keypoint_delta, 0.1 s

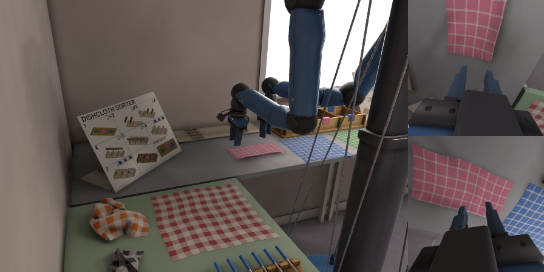R 282 538 1349, 0 100 8, 65 -6 76, 37. L 137 540 1270, -5 99 15, 33 15 -93, 36. Base. Camera 629, 0 38 93, 100 0 0

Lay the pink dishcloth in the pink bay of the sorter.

R494499502491500499509501494 L489496504503499487500502496 B500500500
